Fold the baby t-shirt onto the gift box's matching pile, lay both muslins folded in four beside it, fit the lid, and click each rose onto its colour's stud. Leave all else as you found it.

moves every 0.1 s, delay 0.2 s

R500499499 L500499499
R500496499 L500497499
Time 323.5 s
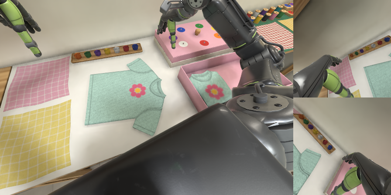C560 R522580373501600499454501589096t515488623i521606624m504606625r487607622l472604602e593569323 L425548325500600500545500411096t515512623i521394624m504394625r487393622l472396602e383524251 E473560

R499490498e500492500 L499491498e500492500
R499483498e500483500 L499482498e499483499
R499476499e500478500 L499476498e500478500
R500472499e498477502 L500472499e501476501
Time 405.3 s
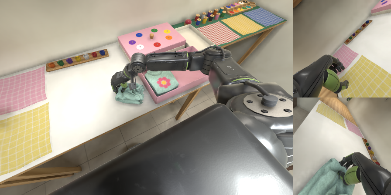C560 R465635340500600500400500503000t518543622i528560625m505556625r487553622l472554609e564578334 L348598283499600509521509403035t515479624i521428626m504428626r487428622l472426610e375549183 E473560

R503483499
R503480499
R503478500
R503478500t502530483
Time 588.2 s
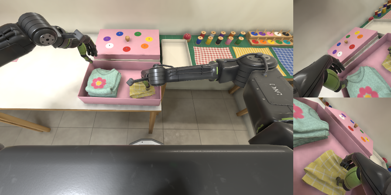C562 R499635343500600498475502597036t515524623i521576625m504574625r487572622l472574609e581569310 L437597357509600500481502402027t515474624i521432626m504432625r487432622l472429609e375551277 E500562

hold
R501495499
R501490499i500499500m500499500l500499500
R501482499501500500500t500498500i500501500m500501500r500501500l500501500
R502474499i501500500r500503500l500504500
R502467500t500491501i500506500m500508500r500511500l500511500
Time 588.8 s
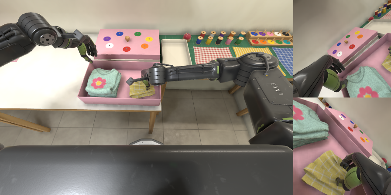C562 R499633343500600498475501597037t515522624i521575625m504573626r487569622l472571609e581568310 L437597357509600500481502402027t515474624i521432626m504432625r487432622l472429609e375551277 E500562

R503466502501501501500t500496501i500502500m500505500r500508500l500506500e506482502
R504467503501501502500t500496500i500502500m500504500r500506500l500505500e507482501
R506470503501502502500t500501500i500498500m500498500r500499500l500499500e508483500
R508474502500502502500i500498500r500499500
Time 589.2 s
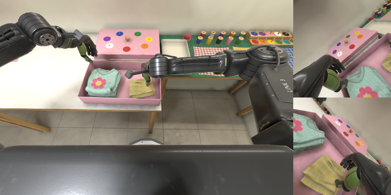C562 R500620344499600500476500597048t515516625i521579625m504578626r487578622l472580609e583562311 L437597357509600500481502402027t515474624i521432626m504432625r487432622l472429609e375551277 E500562

R511477504500502502500t500502500i500499500r500498500l500500499
R516479505500503502500t500504500i500499500r500497500l500497500
R521480505500503502500t500509499i500496500m500498500r500495500l500495500
R525481506500503502500t500504500i500495500m500495500
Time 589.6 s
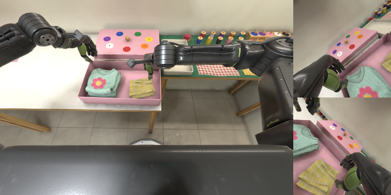C562 R503609345496600501478499598045t515517625i521577625m504577626r487577622l472579609e587556311 L437597357509600500481502402027t515474624i521432626m504432625r487432622l472429609e375551277 E500562

R529483507500503501500t500501500i500499500m500499500r500496500l500495500
R533486508500503501500t500504499i500497499m500498499r500497500
R536487508499503502500t500503500i500495500m500495500r500497500l500497500e527490482
R532490507500503502500i500496500m500495500
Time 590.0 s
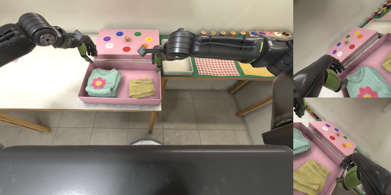C562 R513601348494600501483498598036t515522624i521573625m504573626r487572622l472574609e596552306 L437597357509600500481502402027t515474624i521432626m504432625r487432622l472429609e375551277 E500562

R525494505500502501500t500498500i500500501m500499500
R515497503t500505499i500499500m500499500
R506499501t499500500i500499500
R501499499t500506499i500496499m500497499
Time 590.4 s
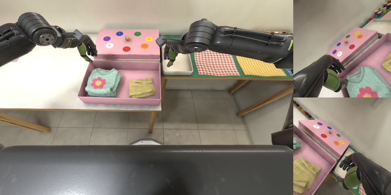C562 R526597351491600501487498599030t515525624i521570625m504569625r487569622l472571609e606549299 L437597357509600500481502402027t515474624i521432626m504432625r487432622l472429609e375551277 E500562

Rt501511498i500493499m500496499
Rt500498500i500500501m500500501
Ri500502501m500502501
R499499499m500501500r500499500l500499500
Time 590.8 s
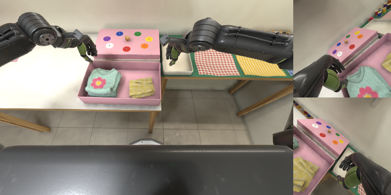C562 R527597352491600500487498599020t515531623i521566625m504567625r487569622l472571609e607549298 L437597357509600500481502402027t515474624i521432626m504432625r487432622l472429609e375551277 E500562

R494499499500500499500
R487500498i500498500r500498500l500498500
R479502497500500498500t501504500i500496499m500499500
R473504496500499498500t500503501i500498500m500497501r500497500l500498500
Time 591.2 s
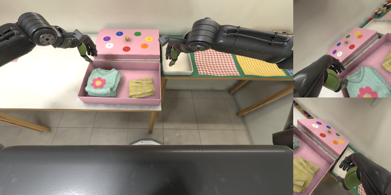C562 R526597352492600500487499599027t515526624i521568626m504568625r487568622l472570609e606549299 L437597357509600500481502402027t515474624i521432626m504432625r487432622l472429609e375551277 E500562

R471507496500499497500t500504500i500497499m500499500r500498500l500498500
R472509496500499497500t500502500i500499500m500497500r500497500l500497500
R475511496501499497500t500504499i500497499m500498499e475503514
R478513496500499497500t500499500i500501500m500499500r500498500l500497500e477502512
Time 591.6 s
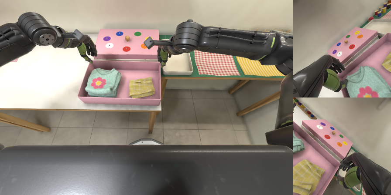C562 R516599351495600500486499599021t515529624i521564625m504566626r487566622l472568609e597550306 L437597357509600500481502402027t515474624i521432626m504432625r487432622l472429609e375551277 E500562

R482514496500499497500t500504499i500499500m500499500
R485516496500499497500t500501501i500498501m500497501r500498500l500498500
R486518496501499497500t500503500i500499500m500499500
R488523496500499497500t500501501i500498500m500497500r500498500l500499500
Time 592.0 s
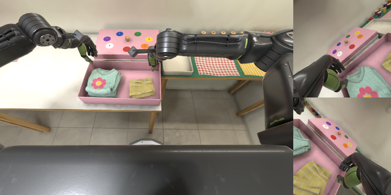C562 R506605349500600500484500599018t515531624i521563625m504564625r487563622l472565609e586552311 L437597357509600500481502402027t515474624i521432626m504432625r487432622l472429609e375551276 E500562

R490527496500499497500t500504499i500497499m500498499
R493527497500499497500t499500500i500501500m500499500
R497527498500499498500t500499500i500500501e490512501
R500527499i500500501e495513499
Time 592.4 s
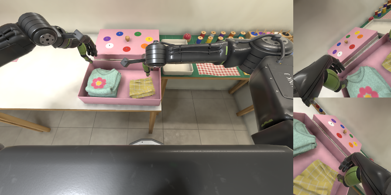C562 R501615348505600500483501599012t515534624i521560625m504561625r487561622l472563609e579558314 L437597357509600500481502402027t515474624i521432626m504432625r487432622l472429609e375551277 E500562

R501526499501500500500i500499500e497514498
R501524498e497513498
R501517499
R501512499
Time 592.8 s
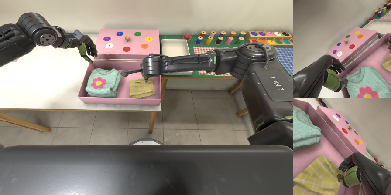C562 R500627348507600500482502598012t515533624i521560626m504561625r487561622l472563609e576563313 L438597357509600500481502402027t515474624i521432626m504432625r487432622l472429609e375551277 E500562

R501505499
hold
hold
hold
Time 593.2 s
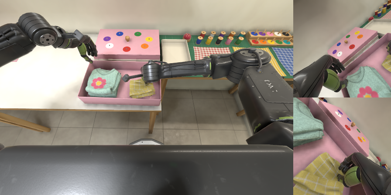C562 R500633348507600500483501598012t515533624i521560625m504561625r487561622l472563609e575567313 L438597357509600500481502402027t515474624i521432626m504432625r487432622l472429609e375551277 E500562

R501499499503499500500
R501500498505499501500
R501502498506500502500
R501501498506500501500
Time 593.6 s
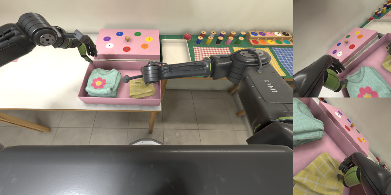C562 R500633348507600503482498598012t515533624i521560625m504561625r487561622l472563609e575567313 L438597357509600500481502402027t515474624i521432626m504432625r487432622l472429609e375551277 E500562

R501500498504500501500
hold
R501499499501500500500
hold
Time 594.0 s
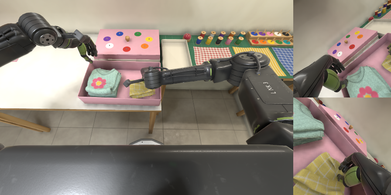C562 R500634348505599510482491598012t515533624i521560625m504561625r487561622l472563609e576569312 L437597357509600500481502402027t515474624i521432626m504432625r487432622l472429609e375551277 E500562

hold
hold
R501500499
hold
R501500500
R501500500
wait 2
R501500498t500497501i500502500m500502500r500503500l500502500
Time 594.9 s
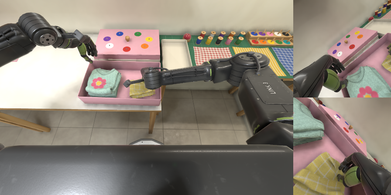C562 R500634348506599510482491598013t515533624i521560625m504561625r487561622l472563609e576569312 L437597357509600500481502402027t515474624i521432626m504432625r487432622l472429609e375551277 E500562

R501500497
R501500496t499494500i500504500m500504500r500504500l500504500
R502500496t499493500r500503500
R502500496t500490500i500505500m500505500r500504500l500505500
R502500496t500491501m500503500
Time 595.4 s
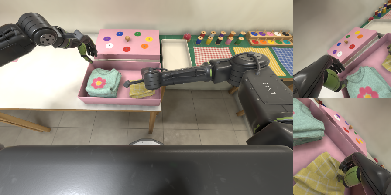C562 R500634347506599510482491598018t515531624i521564625m504564625r487565622l472567609e576569312 L438597357509600500481502402027t515474624i521432626m504432625r487432622l472429609e375551277 E500562

R501500496t500489501i500505500m500505500r500505500l500505500
R501500496m500503500l500503500
R501501495t501488500i500505500m500505500r500505500l500504500
R502501495
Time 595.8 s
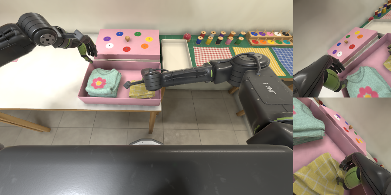C562 R500634346506599511482491598030t514524624i521569625m504569625r487570622l472572609e577569312 L438597357509600500481502402027t515474624i521432626m504432625r487432622l472429609e375551277 E500562

R502500495t501488500i500505500m500505500r500504500l500505500
R501500496i500503500
R501500496t501490500i500504500m500505500r500504500l500505500
R501500496m500503500l500503500
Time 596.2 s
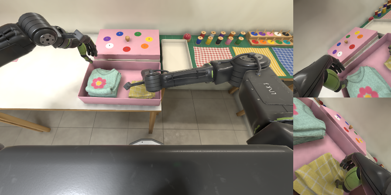C562 R500634345506599510482491598044t515515624i521574625m504574625r487575622l472577609e577570311 L437597357509600500481502402027t515474624i521432626m504432625r487432622l472429609e375551277 E500562

R502500496t501495500
hold
Rt500505500i500498500m500499500r500494500l500494500
Rt500513500i500494500m500497500
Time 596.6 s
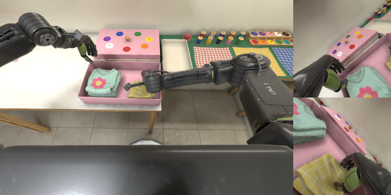C562 R501634344506599510482491598052t515510624i521577625m504577625r487578622l472580609e578570311 L437597357509600500481502402027t515474624i521432626m504432625r487432622l472429609e375551277 E500562

Rt501520498i500492499m500496499
Rt501518498i500493499m500495499r500498500l500497500
Rt501510498i500495499m500495499r500496500l500495500
Rt500502500i500497500m500496500r500494500l500494500
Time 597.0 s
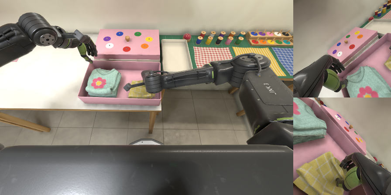C562 R501634344506599510482491598032t516525623i521570625m504574625r487572622l472574609e578570311 L437597357509600500481502402027t515474624i521432626m504432625r487432622l472429609e375551277 E500562

Rt499497501l500495500
Rm500498501r500496500l500496500
R501496499t499497501r500497500l500497500
R501490499t500497501
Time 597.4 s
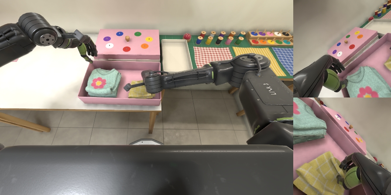C562 R501634344506599510482491598024t516529623i521567625m504569624r487566622l472568609e578570311 L438597357509600500481502402027t515474624i521432626m504432625r487432622l472429609e375551277 E500562

R501482500t500497501i500501501m500501500r500501500l500501500
R501474500499500501500i500502501m500501500r500503500l500503500
R502468500498500502500t500493500i500508500m500506500r500511500l500511500
R503466501498501503500t500496500i500505500m500504500r500507500l500507500e507481502
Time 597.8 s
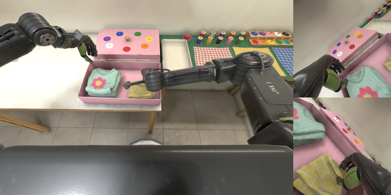C562 R501629344505599510482491598028t515525624i521567625m504569625r487565622l472567609e578568311 L437597357509600500481502402027t515474624i521432626m504432625r487432622l472429609e375551277 E500562

R504467501497501503500t500496500i500504500m500504500r500507500l500506500e509481501
R506469502497501503500t500499500i500500501m500500501r500501500l500501500e510482500
R508473502497501503500i500499500m500499500
R511477503498502503500t500501501i500498500r500498500
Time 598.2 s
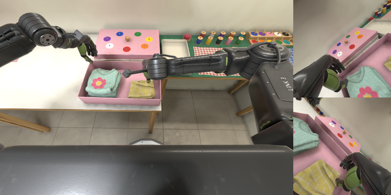C562 R502615344501600507483494598038t515520624i521573625m504574625r487574622l472575610e582561312 L437597357509600500481502402027t515474624i521432626m504432625r487432622l472429609e375551277 E500562

R515479504498502503500t500504500i500497499l500499500
R520481506498503502500t500509499i500495499m500498499r500498500l500497500
R524482507499503502500t500503500i500498500m500499500
R528484508499503503500t500507499i500496500m500497500r500497500l500497500
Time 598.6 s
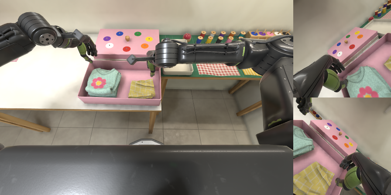C562 R507605346497600503486496599034t515523624i521571625m504572625r487572622l472575610e587555311 L437597357509600500481502402027t515474624i521432626m504432625r487432622l472429609e375551277 E500562

R533486509498502503500t500499500i500501500m500500501
R536488509498502503500t500506499i500497500m500498500e527492482
R532491508499502502500t500497501i500501500m500498500e524494483
R524495506499502502500e517497487
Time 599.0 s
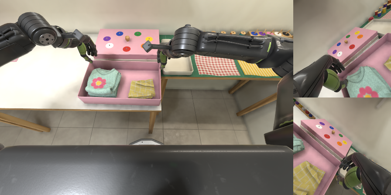C562 R519599349493600501490498599027t515528624i521568625m504571625r487569622l472572610e598552305 L437597357509600500481502402027t515474624i521432626m504432625r487432622l472429609e375551277 E500562

R515498503e510497492
Re504498497
R501498499
hold
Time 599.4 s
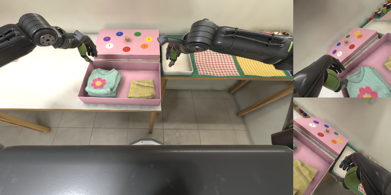C562 R527598352491600500492499600028t515526625i521568625m504568625r487569622l472572610e606550299 L437597357509600500481502402027t515474624i521432626m504432625r487432622l472429609e375551277 E500562

hold
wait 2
B500502500
B500506500
B501511500
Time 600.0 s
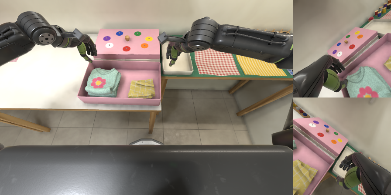C562 R527597352491600500492499600028t515526625i521568625m504568625r487569622l472572610e606550299 L437597357509600500481502402027t515474624i521432626m504432625r487432622l472429609e375551277 E500562

B502515500
B502519500
B502524500
B502528500
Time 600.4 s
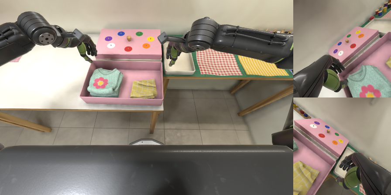C562 R527597352491600500492499600028t515526625i521568625m504568625r487569622l472572610e605550299 L437596357509600500481502402027t515474624i521432626m504432625r487432622l472429609e374551277 E500562

B502531500
B503535500
B503539500
B503542500
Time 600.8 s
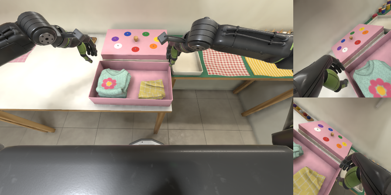C562 R527597352491600500492499600028t515526625i521568625m504568625r487569622l472572610e606550299 L437597357509600500481502402027t515474624i521432626m504432625r487432622l472429609e375551277 E500562

B504545500
R499499499 B504548500
B504551501
B504554501
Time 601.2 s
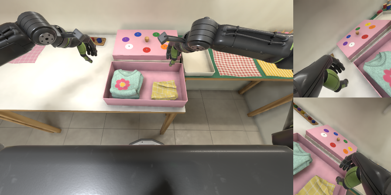C562 R527597352491600500492499600028t515526625i521568625m504568625r487569622l472572610e606550299 L437596357509600500481502402027t515474624i521432626m504432625r487432622l472429609e375551277 E500562

B505557500
B505559500
B505562500
B505564500
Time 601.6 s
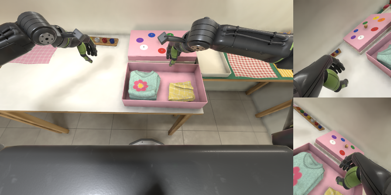C562 R527597352491600500492499600028t515526625i521568625m504568625r487569622l472572610e606550299 L437596357509600500481502402027t515474624i521432626m504432625r487432622l472429609e375551277 E500562

B505565500
B505566500
B505567500
B506569500
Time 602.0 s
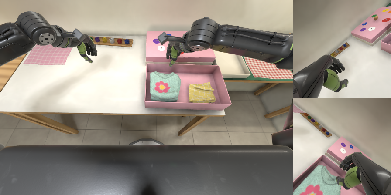C562 R527597352491600500492499600028t515526625i521568625m504568625r487569622l472572610e606550299 L437596357509600500481502402027t515474624i521432626m504432625r487432622l472429609e375551277 E500562

B506569500
B506570500
B505569501
B505570501
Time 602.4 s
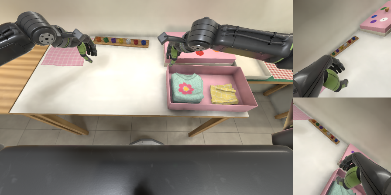C562 R527597352491600500492499600028t515526625i521568625m504568625r487569622l472572610e606550299 L437596357509600500481502402027t515474624i521432626m504432625r487432622l472429609e375551277 E500562

B506569500
B506568500
B505567500
B505566500
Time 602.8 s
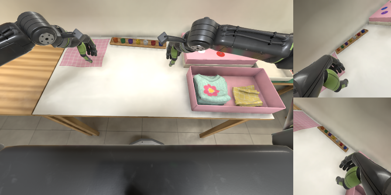C562 R527597352491600500492499600028t515526625i521568625m504568625r487569622l472572610e606550299 L437596357509600500481502402027t515474624i521432626m504432625r487432622l472429609e375551277 E500562

B505563500
B505562500
B505561500
B505559500
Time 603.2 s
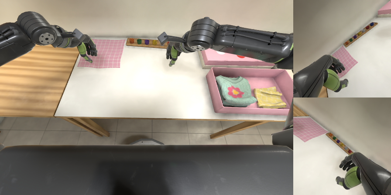C562 R527597352491600500492499600028t515526625i521568625m504568625r487569622l472572610e606550299 L438597357509600500481502402027t515474624i521432626m504432625r487432622l472429609e375551277 E500562

B505557500
B504553500
B504550500
B504547500
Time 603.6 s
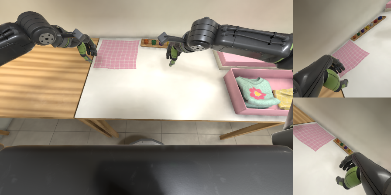C562 R527597352491600500492499600028t515526625i521568625m504568625r487569622l472572610e603550299 L437597357509600500481502402027t515474624i521432626m504432625r487432622l472429609e372551277 E500562

B504544500
B503541501
B503537501
B502533500
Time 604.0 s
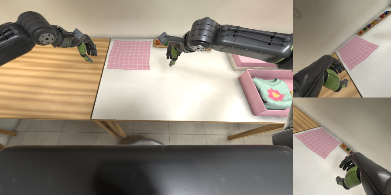C562 R528597352491600500492499600028t515526625i521568625m504568625r487569622l472572610e606550299 L438597357509600500481502402027t515474624i521432626m504432625r487432622l472429609e375551277 E500562

B502529500
B502525500
B502521500
B501517500
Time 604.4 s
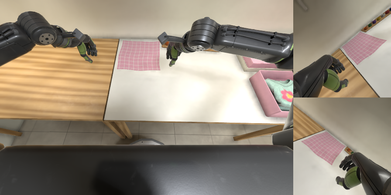C562 R528597352491600500492499600028t515526625i521568625m504568625r487569622l472572610e607550299 L438597357509600500481502402027t515474624i521432626m504432625r487432622l472429609e375551277 E500562

B501513500
B501509500
hold
hold
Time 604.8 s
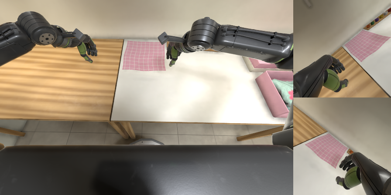C562 R528597352491600500492499600028t515526625i521568625m504568625r487569622l472572610e607550299 L438597357509600500481502402027t515474624i521432626m504432625r487432622l472429609e375551277 E500562

hold
R501500504 L504500504
R500501510 L507501509500499500500
R500503517500501500500 L511503516500498500500
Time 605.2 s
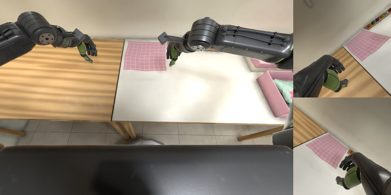C562 R528597352491600500492499600028t515526625i521568625m504568625r487569622l472572610e606550299 L438596357509600500481502402027t515474624i521432626m504432625r487432622l472429609e375551277 E500562

R501505523 L515504521500498501500
R501506529500501499500 L519506527500498501500
R502507534500502499500 L522507531500497501500
R502507535501502499500 L523508533500496501500
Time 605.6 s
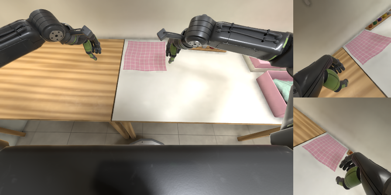C562 R528599359491600500493500600028t515526625i521568625m504568625r487569622l472571610e604551301 L442598363508600500483502401027t515474624i521432626m504432625r487432622l472429609e380552284 E500562

R502508535501502499500e483502511 L523508532500497501500
R501509533e482502511 L521509531501497500500
R501509532501502500500e482504510 L520510530501496500500
R501511530501502500500 L519511528500496501500
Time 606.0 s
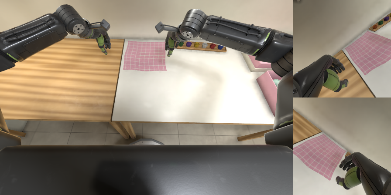C562 R528602374492600499495500600028t515525625i521568625m504568625r487569622l472571610e597552305 L451602377507600499488500401027t515474624i521432626m504432625r487432622l472429609e391555297 E500562

R502512528501502499500 L518511526500497501500e531502520
R502513524 L515513523501498501500
R501513522501501499500 L513513521501498501500
R500514520 L511515519
